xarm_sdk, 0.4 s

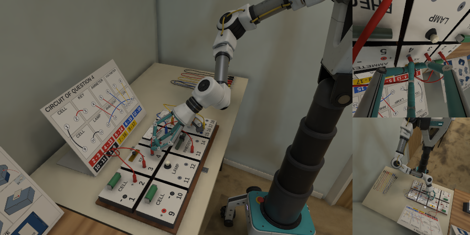R 609 106 85, 67 30 -67, 31 71 63, 13, tips 0 -1 198, 15 8 195, 18 -10 178. Base. Camera 444 753 711, 9 -79 -60, -99 -12 0
arm.set_servo_cartesian([609.0, 105.7, 84.7, 137.0, 22.9, 136.8])
arm.set_gripper_position(63)
arm.move_thumb(0.0, -1.2, 197.5)
arm.move_index(14.6, 8.0, 195.3)
arm.move_middle(18.0, -10.5, 178.2)
base.move(0.0, 0.0, 0.0)

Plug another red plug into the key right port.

arm.set_servo_cartesian([609.1, 105.7, 84.8, 137.0, 22.9, 136.8])
arm.set_gripper_position(0)
arm.move_thumb(0.0, -2.3, 197.6)
arm.move_index(4.6, 3.5, 193.3)
arm.move_middle(17.9, -10.4, 178.4)
base.move(0.1, 0.2, 0.0)
